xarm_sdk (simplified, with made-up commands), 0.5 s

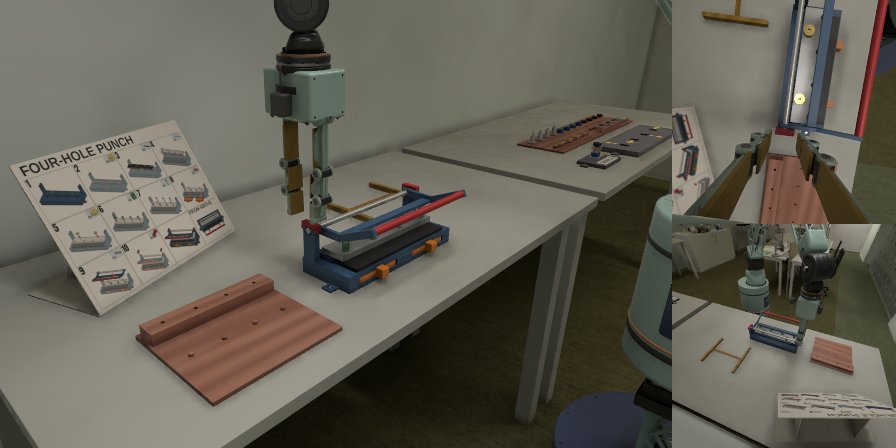R 607 -567 146, 0 -1 -100, 1 100 -1, 49. Base. Camera 1210 102 486, -66 -65 -39, -70 71 0
arm.set_servo_cartesian([606.8, -566.5, 145.8, -179.6, 0.1, 179.6])
arm.set_gripper_position(234)
base.move(0.0, 0.0, 0.0)

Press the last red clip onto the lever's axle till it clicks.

arm.set_servo_cartesian([606.4, -566.3, 228.6, -179.7, 0.0, 179.6])
arm.set_gripper_position(235)
